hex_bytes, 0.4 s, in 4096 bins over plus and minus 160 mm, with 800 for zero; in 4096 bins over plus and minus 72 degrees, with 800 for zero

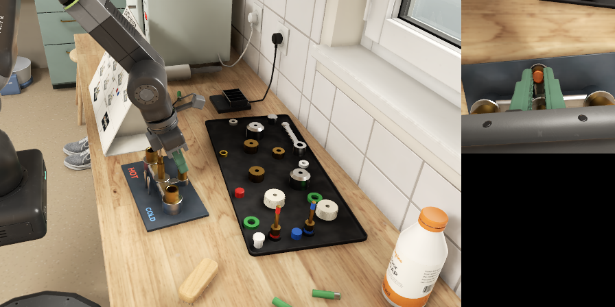R -91 605 836, 27 96 12, 40 0 -91, 13. Base. Camera 670, 2 56 83, 100 -4 0

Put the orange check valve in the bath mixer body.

7FE801807802805801C8E800800800
